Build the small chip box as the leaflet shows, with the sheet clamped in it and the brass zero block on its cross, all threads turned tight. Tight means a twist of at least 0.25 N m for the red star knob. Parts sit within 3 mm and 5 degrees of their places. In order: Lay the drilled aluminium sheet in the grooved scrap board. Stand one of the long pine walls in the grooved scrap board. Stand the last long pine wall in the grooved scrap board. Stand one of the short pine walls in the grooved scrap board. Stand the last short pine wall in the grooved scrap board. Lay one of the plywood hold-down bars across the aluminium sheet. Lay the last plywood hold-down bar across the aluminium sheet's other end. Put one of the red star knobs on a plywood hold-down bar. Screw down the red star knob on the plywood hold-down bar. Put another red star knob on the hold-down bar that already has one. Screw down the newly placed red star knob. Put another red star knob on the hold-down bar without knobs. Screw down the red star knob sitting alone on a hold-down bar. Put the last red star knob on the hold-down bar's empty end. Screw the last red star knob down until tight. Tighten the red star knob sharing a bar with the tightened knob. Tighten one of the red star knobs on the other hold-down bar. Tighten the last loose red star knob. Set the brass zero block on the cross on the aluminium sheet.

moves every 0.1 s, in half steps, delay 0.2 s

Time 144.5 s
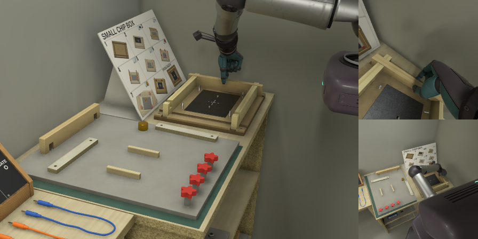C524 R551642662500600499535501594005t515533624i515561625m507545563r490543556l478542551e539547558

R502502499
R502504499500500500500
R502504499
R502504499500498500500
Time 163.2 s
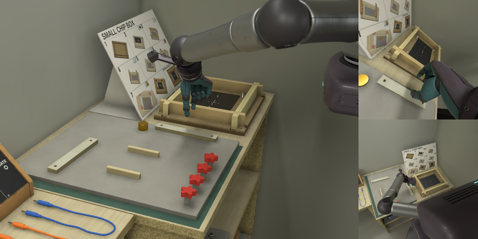C524 R516636574500600501538500592023t515520625i515573625m506544574r490540566l479539560e555550480

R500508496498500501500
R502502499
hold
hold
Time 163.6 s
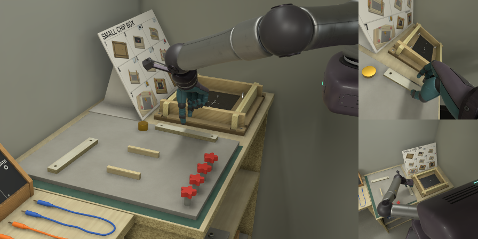C524 R514639570500600501539500592023t515520625i515573625m506543574r490540566l479539560e556552478

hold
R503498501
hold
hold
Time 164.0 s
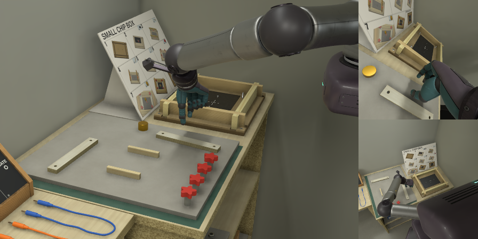C524 R514640570500600500539500592023t515520625i515573625m506543574r490540566l479539560e556552478

R503482490500502500500
R505468474500504500500
R505470442500506500500
R508484417500508500500
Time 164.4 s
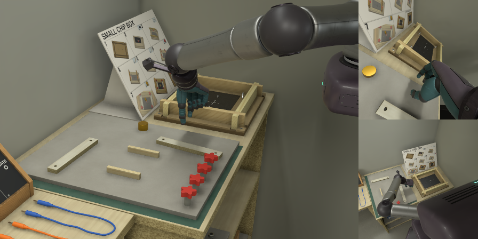C524 R514639569500600500539500592023t515520625i515573625m506543574r490540566l479539560e556552478

R507508422500508500500
R505524444500506500500
R504526473
hold
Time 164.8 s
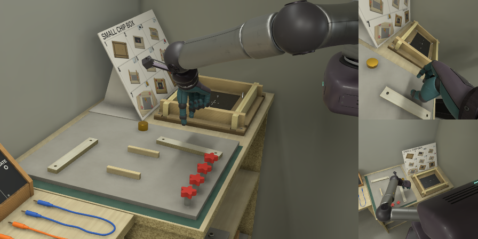C524 R515636558500600500543500590023t515520625i515573625m506543574r490540566l479539560e561550472

R503506497
hold
hold
hold
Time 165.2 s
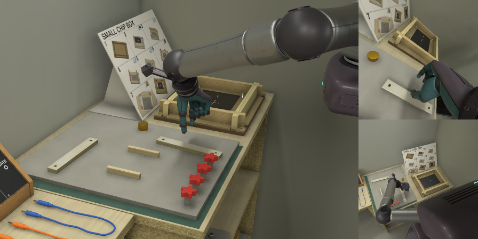C524 R515639555500600500544500590023t515520625i515573625m506543574r490540566l479539560e563552471

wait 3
R502482495
R503470486e514488488
R505472464500502500500e527490476
R506488446e532498472
R507510448e525512477
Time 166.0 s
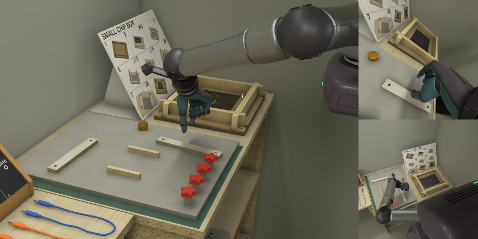C524 R515638554500600500544500590023t515520625i515573625m506543574r490540566l479539560e563550470

R505524465
R504524483
hold
hold
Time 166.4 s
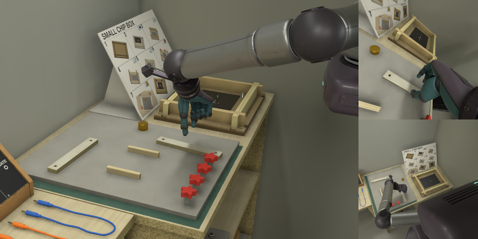C524 R515638546500600500545500589023t515520625i515573625m506543574r490540566l479539560e568551466

hold
hold
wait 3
R503510501
R503524503
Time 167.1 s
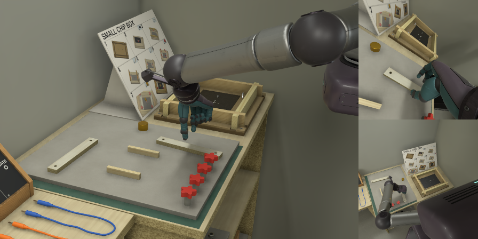C524 R515640545500600500545500589023t515520625i515573625m506543574r490540566l479539560e568552466

R503538503
R503544503
R501542502
R501536502500500500500t500507500i500495500
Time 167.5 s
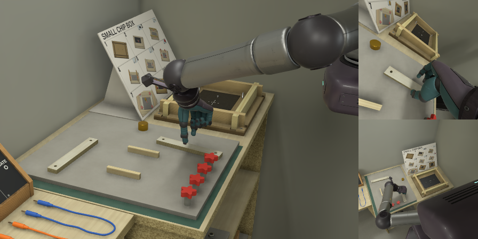C524 R516644545500600500545500589023t515520625i515573625m506543574r490540566l479539560e567554467

R503524501
Ri500495500
Rt500506500i500495500
Rt500505500i500495500
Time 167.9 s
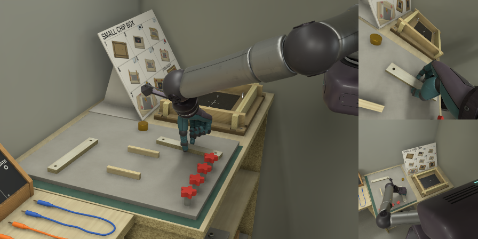C524 R515649545500600500545500589016t515526625i515569625m506543574r490540566l479539560e566558468

Rt500501500i500499500
Rt501505498i501494498m500500499r500500499l500500499
Rt501510497i501490497m500500497r500500497l500500497
R503496501t501513496i501486496l501500497
R503478501t501513496i501488497m500500497r500500497
R503456503t501513496i502488497m500500497r500500497l501501497
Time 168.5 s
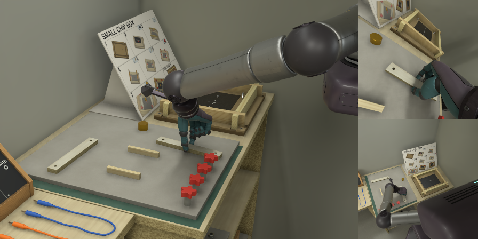C524 R516650545500600500545500589012t515528625i515567625m506543573r490540565l478539559e566558468

R507428519m500500497e507462495
R515412543i502487497m500500497r500500497
R527428584500498500500m500500497r500500497l500500498
R537454619500496500500
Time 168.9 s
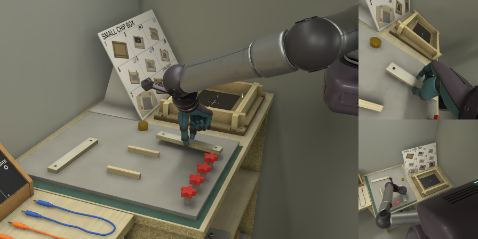C524 R516644546500600500545500589011t515529624i515567625m506544569r490540561l479540555e566555467

R544480646500496500500m500500497r500501497l500500498e446482554
R548492655500496500500
R548498657500496500500
R551498658500494500500m500501498r499501499l500501499
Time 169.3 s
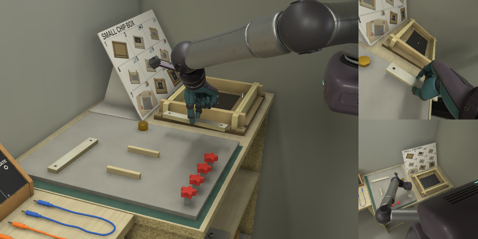C524 R520635562500600500544500590011t515529624i515567625m507544566r491540558l479540553e561548472

R551498658e430486606
R551498658502494499500e434488615
R550498657r500502499l500501499e440488623
R551498658502496499500e446486634
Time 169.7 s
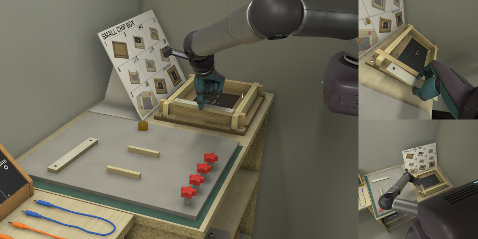C524 R528635588500600499541500591012t515529624i515567625m507544563r490541557l478541552e550545488

R551498658501496502500e454484643
R551498658501496502500
R551498658501496502500
R549500655501494502500
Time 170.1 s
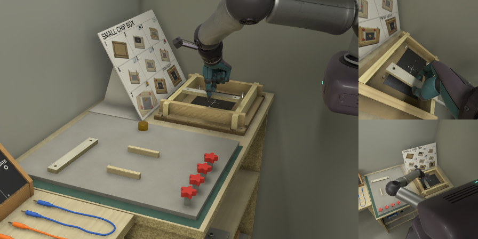C524 R535635613501600500539500592012t515529624i515567625m507545563r490543556l478542551e540543509

R546506645
R540514626502496499500
R530526589502498499500
R519536553
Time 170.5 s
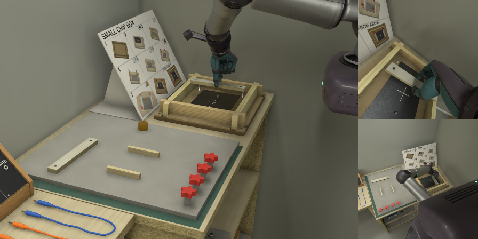C524 R543635638500600499536500593012t515529624i515567625m507545563r490543556l478542551e537540535

R509528522
hold
hold
hold
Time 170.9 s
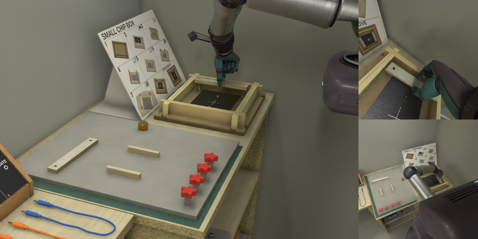C524 R547640650501600500535500594012t515529624i515567625m507545563r490543556l478542551e538543547

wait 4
R502502499501498502500
R504506499
R504508499503498501500
R504506499503498501500
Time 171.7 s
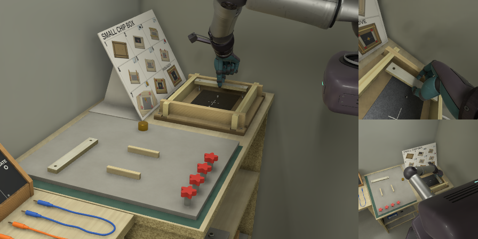C524 R546641650500600500535500594012t515529624i515567625m507545563r490543556l478542551e538544547

R502506499
R502508499
R502510499
R502510499
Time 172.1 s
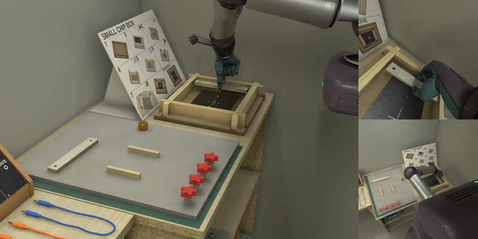C524 R547642650500600502534499594012t515529624i515567625m507545563r490543556l478542551e538544548

R502510499
R503510501t500512497e497518499
R503512501e498516501
R502510499e498514501
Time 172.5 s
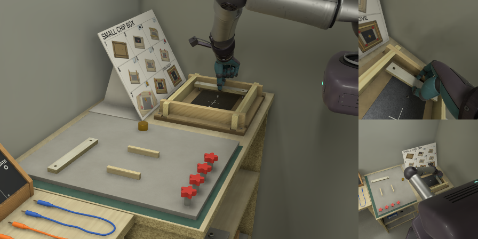C524 R547644650500600502534499594012t515529624i515567625m507545563r490543556l478542551e537545548

R502510499e499510503
R502510499e499510503
R502510499e500510504
Re500504500
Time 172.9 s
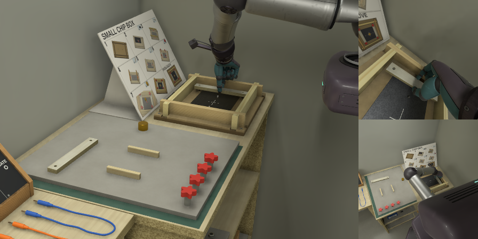C524 R547646650500600502534499594012t515529624i515567625m507545563r490543556l478542551e537547548

hold
hold
hold
Rt500509498i501490498
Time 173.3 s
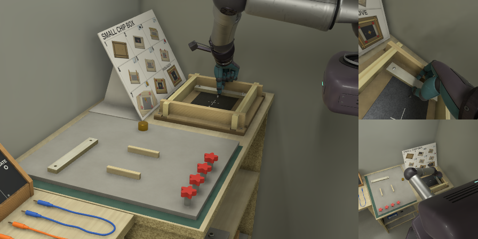C524 R547647650500600502534499594012t515529624i515567625m507545563r490543556l478542551e537547548

R501498497t500503499i500497499
Rt500499500i500501500
R501494497t500497500i500503500
R502476499t500496500i500504500
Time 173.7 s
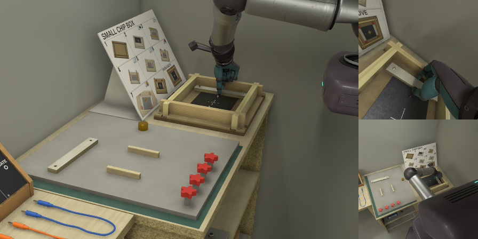C524 R547647650500600502534499594013t515528624i515567625m507545563r490543556l478542551e537547548

R502452499t500499500i501500500
R503414501t500495500i500503500m500499503r500499502l500499501
R499386496t500495500m500500506r500497503l501498505e510428470
R481376475498492501500i500503500m500500506r500498506l500499503e512420450
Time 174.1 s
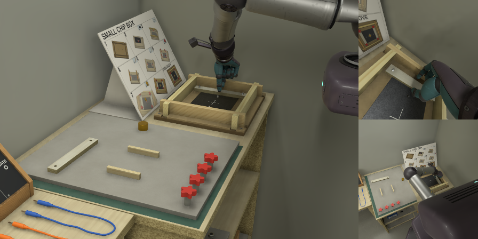C524 R547643650500600502534498594017t514525624i515570626m507545563r490543556l478542551e537545548

R458386450498482501500m500500506r500499504l501498505
R430426418500470500500m500499505l500499504
R408468395500462500500m500499504r500500502
R393498379500458500500t501500500m500500503r500500502
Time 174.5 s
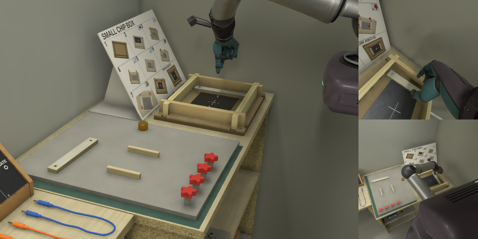C524 R542624645499600501529499596023t514521624i515573626m507544570r490541561l478540556e539533541

R389512374500456500500r500500502l501500502
R388514373500456500500r500500502
R390516372498454501500r500500502e516492418
R388516373498454501500r500500502e517496424
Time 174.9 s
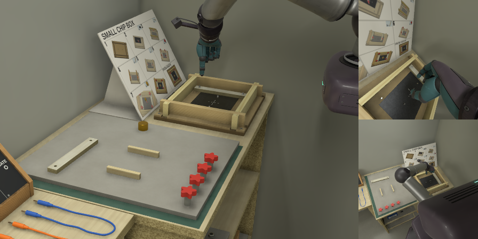C524 R525623626499600501506499600023t515520624i515573626m507544574r490541563l478539559e542526526

R388516373498454501500e517500431
R388516373500454500500e517502439
R388514373500454500500
R388514373500454500500
